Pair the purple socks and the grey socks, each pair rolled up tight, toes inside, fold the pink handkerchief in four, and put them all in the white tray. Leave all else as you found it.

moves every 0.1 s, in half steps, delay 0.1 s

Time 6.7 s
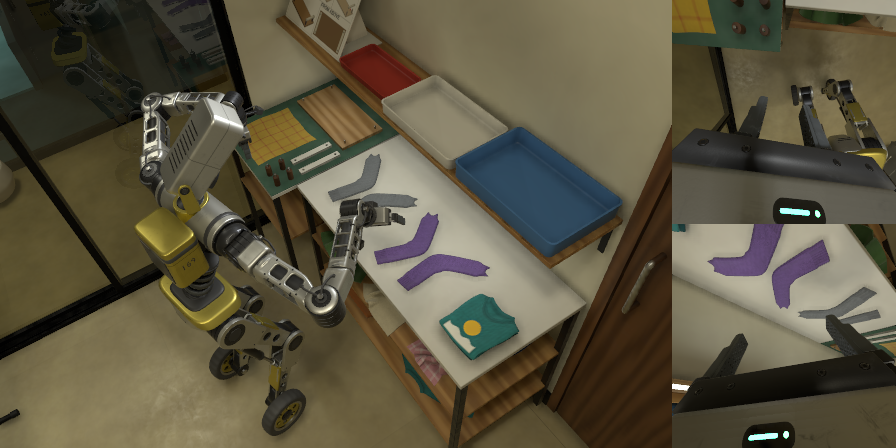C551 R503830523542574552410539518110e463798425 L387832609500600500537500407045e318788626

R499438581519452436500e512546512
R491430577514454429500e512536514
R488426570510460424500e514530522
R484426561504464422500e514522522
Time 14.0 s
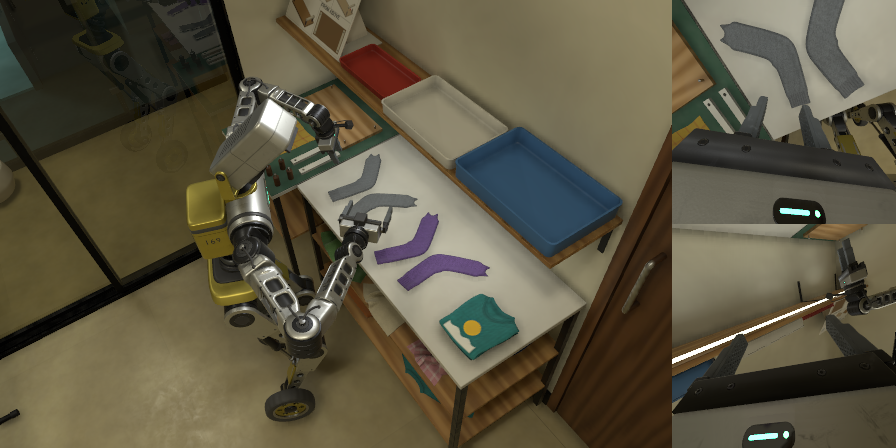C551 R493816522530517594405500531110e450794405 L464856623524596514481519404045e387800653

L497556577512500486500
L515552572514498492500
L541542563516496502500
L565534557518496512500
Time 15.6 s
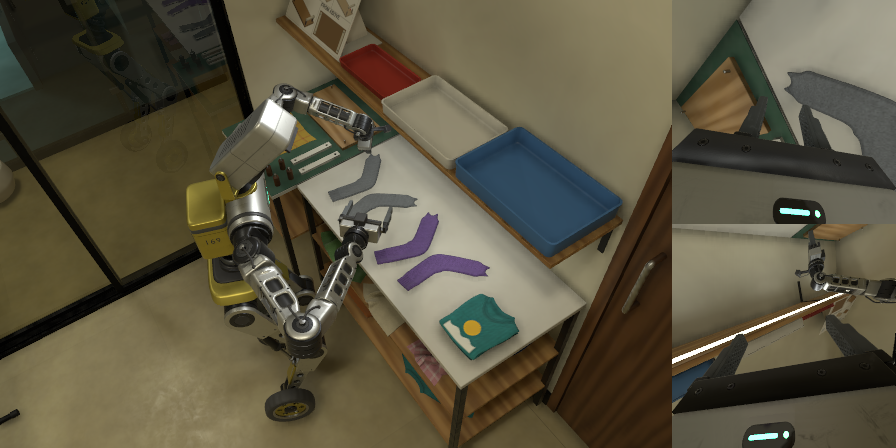C551 R493816522530517594405500531110e450794404 L494879658510589544481545413045e423804646

L501532508471500508500
L502542510460500508500
L503546512456500508500
L505542511457500507500
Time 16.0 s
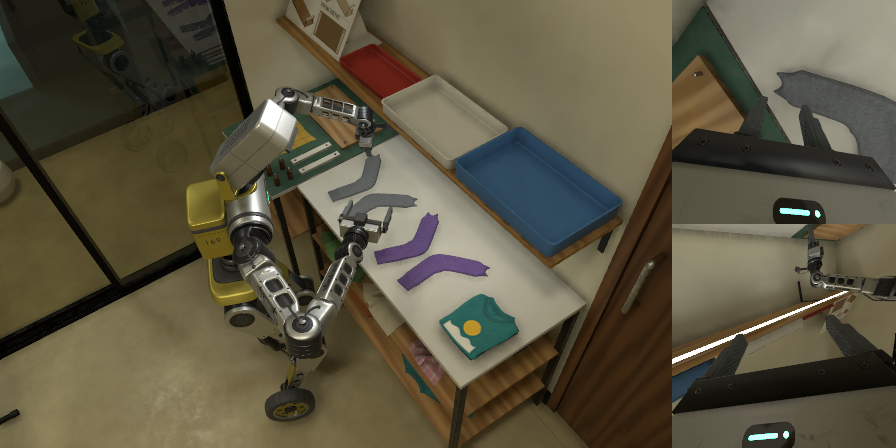C551 R493816522530517594405500531110e450794404 L495887660503598518479518404045e425808645

L503532507468500507500
L500520504480500504500
L499508503489500500500
L501502502
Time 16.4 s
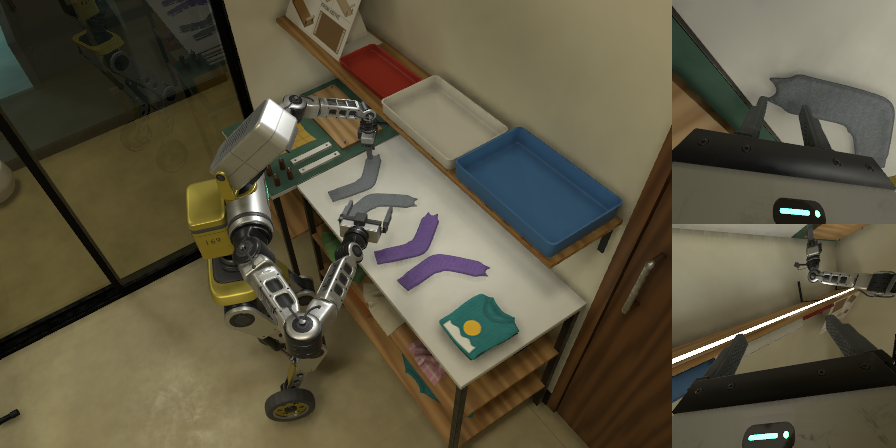C551 R493816522530517594405500531110e450794404 L495892661500600500479500402045e430813641

hold
hold
hold
L498504501
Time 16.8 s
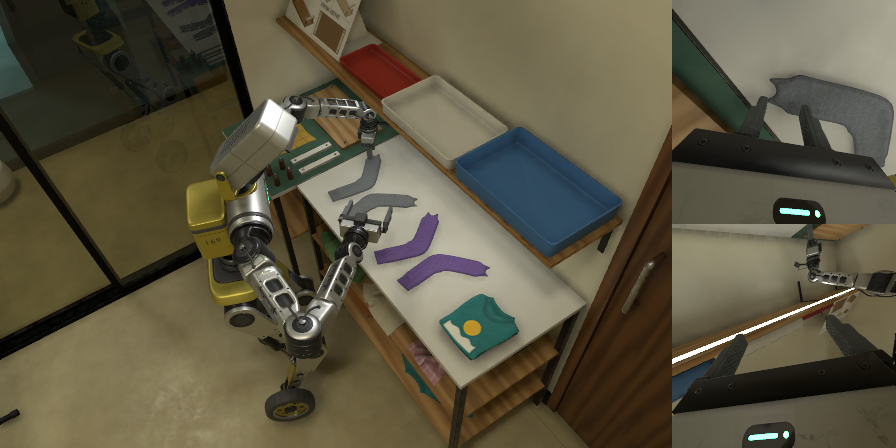C551 R493816522530517594405500531110e450794404 L495892661501600500479500402045e430813641

L500510500
L500512500
L500510500
L500510500
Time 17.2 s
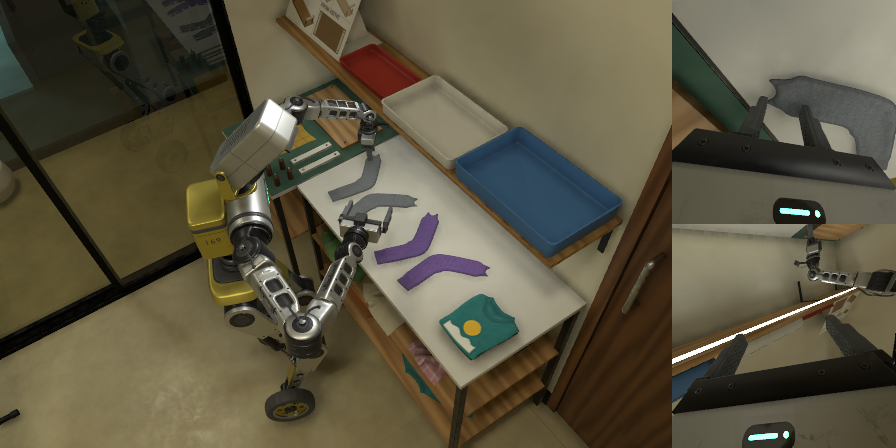C551 R493816522530517594405500531110e450794404 L495895662501600500479500402045e430814641

L500512500
L500512500
L500512500
L500510500
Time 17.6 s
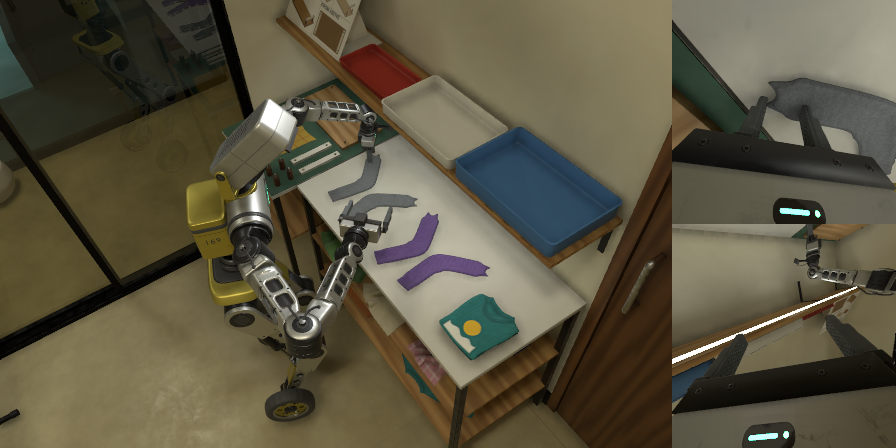C551 R493816522530517594405500531110e450794404 L495897661501600500479500402045e431816640

L500510500
L500512500
L500500500
hold
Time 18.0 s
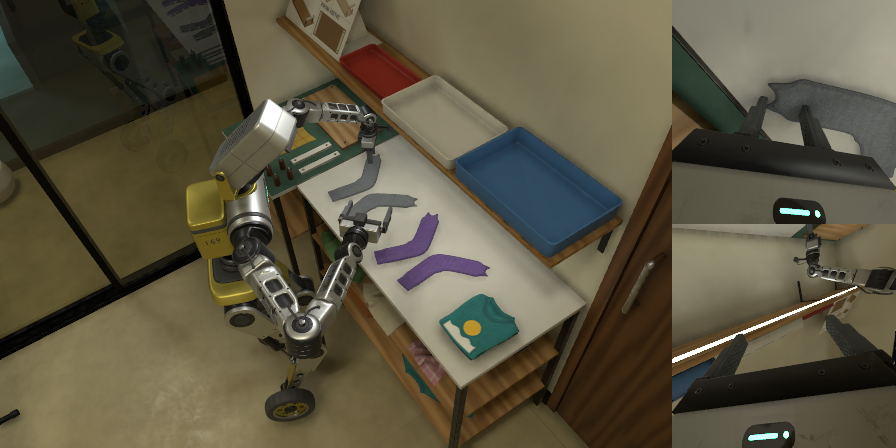C551 R493816522530517594405500531110e450794404 L495898661501600500479500402045e431816640

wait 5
L500504500
hold
L500504500
hold
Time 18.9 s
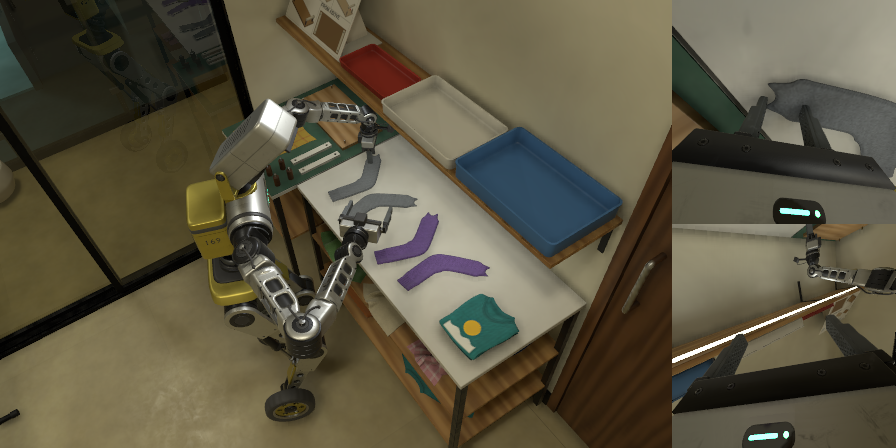C551 R493816522530517594405500531110e450794404 L495898661501600500479500402045e431816640

hold
hold
hold
L500506500
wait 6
L500506500501500502490
L500506500501500502490
L498506501502500499490
L499506503502500499490
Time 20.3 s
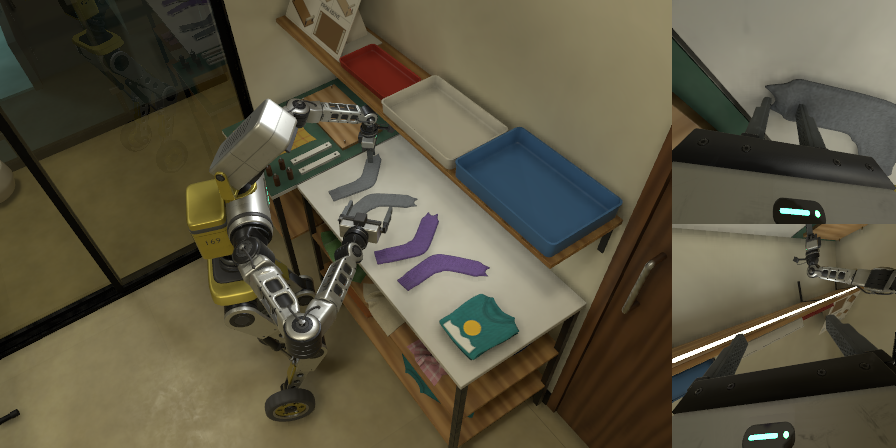C551 R493816522530517594405500531110e450794404 L495898661500600500479500402028e432816639

L499506503500500500490
L498506501500500500490
L498506501501500502491
L499506503501500502492
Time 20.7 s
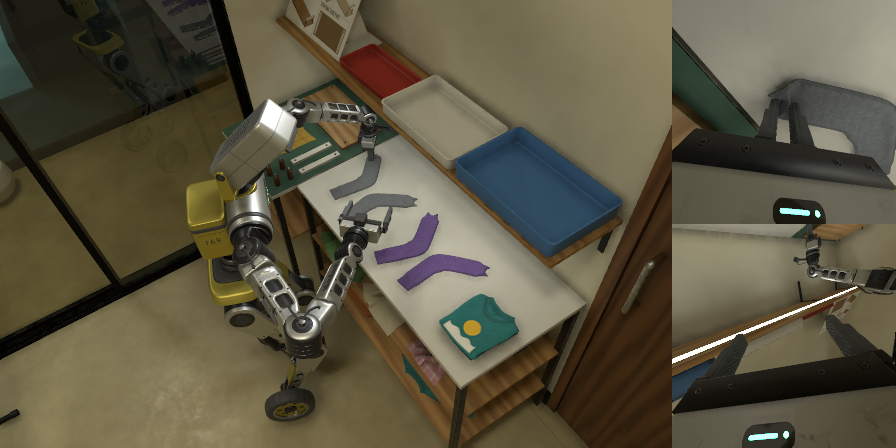C551 R493816522530517594405500531110e450794404 L495898661501600500479500402009e432816639

L499506503500500500495
hold
hold
hold
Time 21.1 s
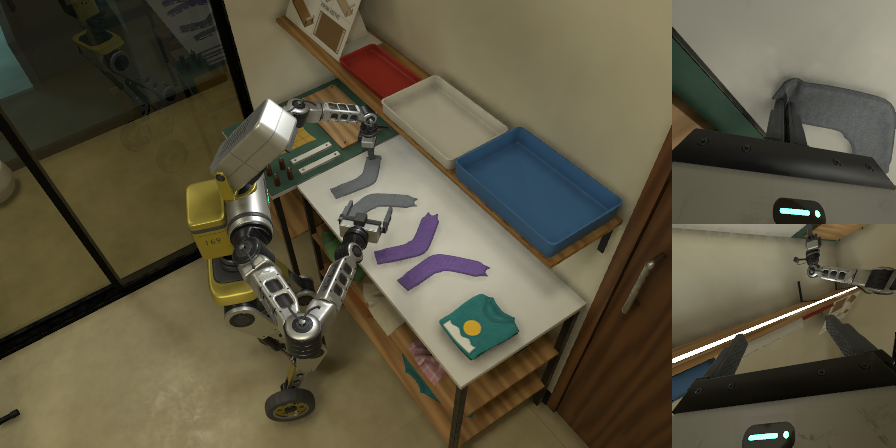C551 R493816522530517594405500531110e450794404 L495898662501600500479500402004e432816639

hold
L498506501503500501490
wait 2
L498502501
L498494501
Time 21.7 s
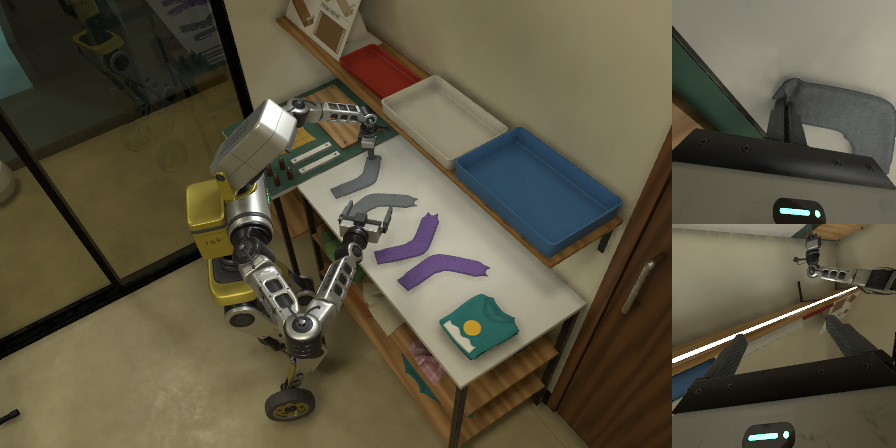C551 R493816522530517594405500531110e450794404 L495898661500600501479501402004e431816640

L492482492504500498500
L483466481508500494500
L472458470515500489500
L462460460521500487500
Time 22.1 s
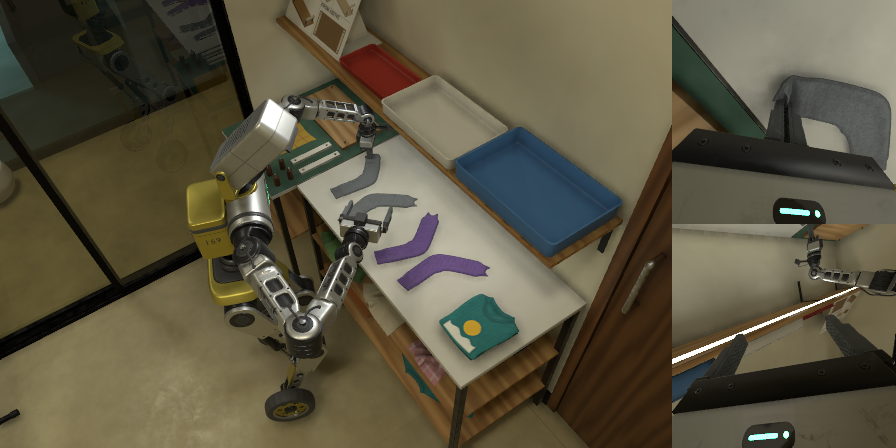C551 R493816522530517594405500531110e450794405 L492893659503600506479506402004e422810646

L458462452522500484500
L453460444523500482500
L449454439525500481500
L451444440524500484500
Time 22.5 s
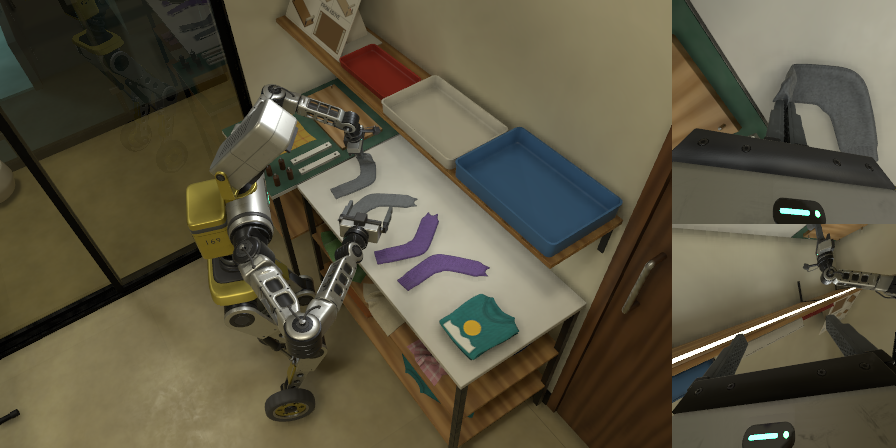C551 R493816522530517594405500531110e450794405 L482884648516596524481526405003e406805651

L458432446520500485500
L467420453512502488500
L476412458505502491500
L479406461502500495500
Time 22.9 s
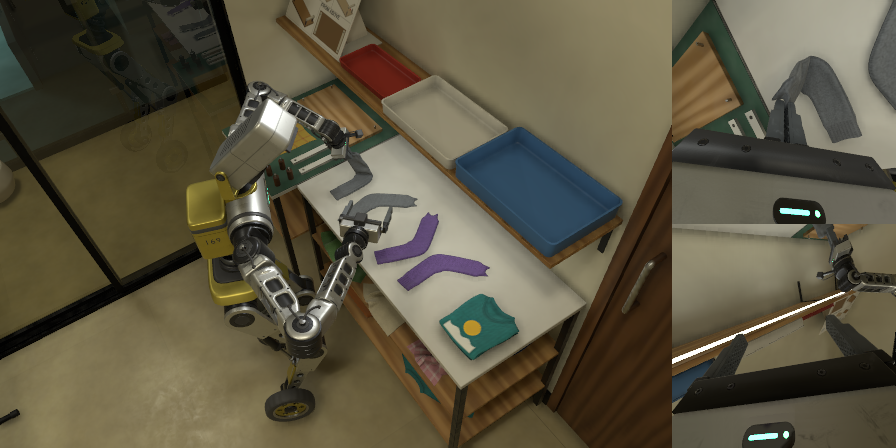C551 R493816522530517594405500531110e450794405 L474867637528590535485540410003e397802653

L483404464500500496500
L483408464498498494500
L484412461495494493500
L486426456487482490500
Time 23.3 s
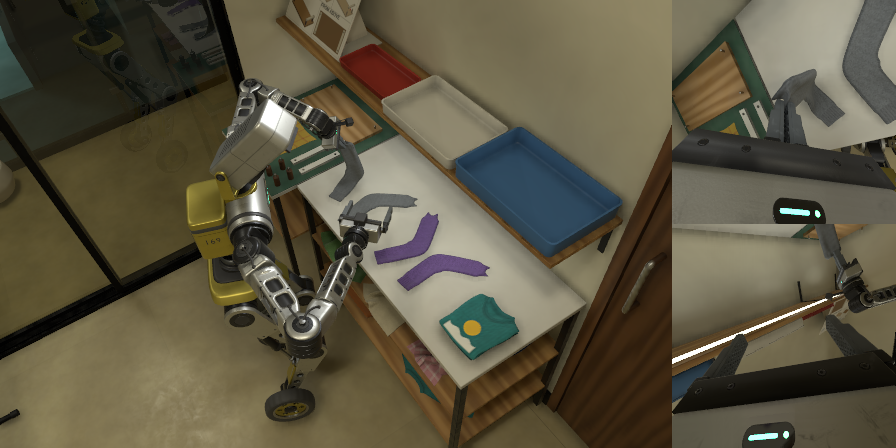C551 R493816522530517594405500531110e450794405 L469846628532588535488540409003e394799653

L489440453476470488500
L492452449466458486500e517480495
L496460448461450484500
L497464447459446485500
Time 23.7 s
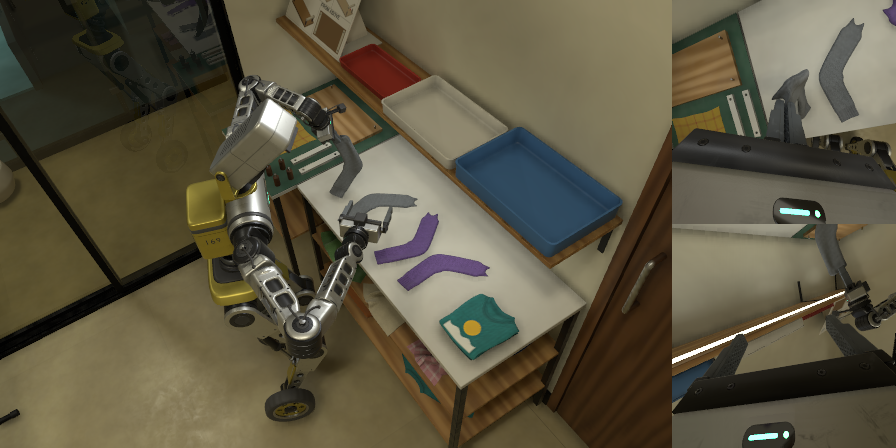C551 R493816522530517594405500531110e450794404 L467834618534591526516521404003e397795652

L497466447457444485500
L497464447457444485500
L495464446457446490500
L495464446456446494500
